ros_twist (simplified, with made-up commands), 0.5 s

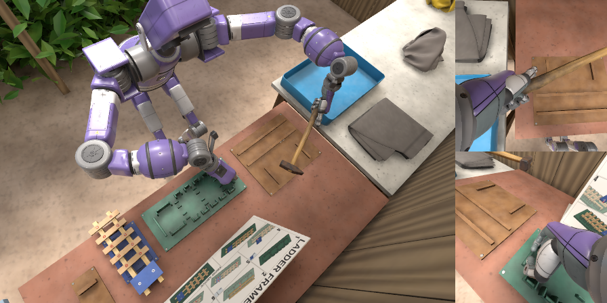R 534 -33 832, -25 21 -95, 93 31 -18, 5, tips 18 33 106, 18 61 107, 7 44 74, -10 40 66. L 535 363 908, -44 -56 -70, -72 -25 65, 0, tips 64 -97 79, 22 -38 63, 5 -41 52, -12 -41 47. Base. Camera 781 -295 1770, -30 31 -90, 60 79 8

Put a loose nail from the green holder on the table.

right_twist: {linear: {x: 0.001, y: 0.000, z: -0.014}, angular: {x: -0.01, y: 0.02, z: 0.00}}
right_gripper: {position: 0.005}
right_thumb: {thumb_x: 0.000, thumb_y: 0.000, thumb_z: 0.000}
right_index: {index_x: 0.000, index_y: 0.000, index_z: 0.000}
right_middle: {middle_x: 0.000, middle_y: 0.000, middle_z: 0.000}
right_ring: {ring_x: 0.000, ring_y: 0.000, ring_z: 0.000}
left_twist: {linear: {x: 0.000, y: 0.000, z: 0.000}, angular: {x: 0.00, y: 0.00, z: 0.00}}
left_gripper: {position: 0.000}
left_thumb: {thumb_x: 0.000, thumb_y: 0.000, thumb_z: 0.000}
left_index: {index_x: 0.000, index_y: 0.000, index_z: 0.000}
left_middle: {middle_x: 0.000, middle_y: 0.000, middle_z: 0.000}
left_ring: {ring_x: 0.000, ring_y: 0.000, ring_z: 0.000}
cmd_vel: {linear: {x: 0.000, y: 0.000}, angular: {z: 0.000}}
